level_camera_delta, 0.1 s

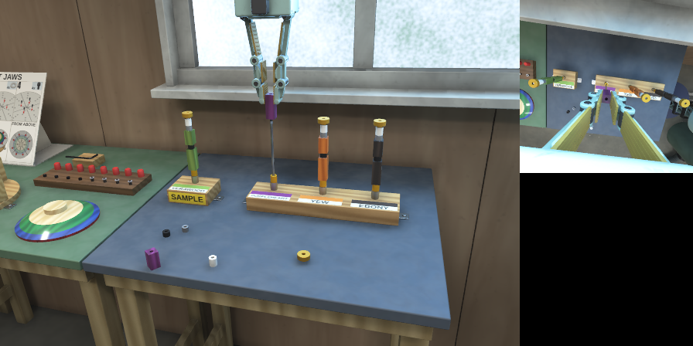R 12 238 976, 0 100 0, 96 0 -29, 19. Base. Camera 515, -2 41 91, 100 5 0

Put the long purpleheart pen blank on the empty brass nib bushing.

R500516500500500500492 B500500500
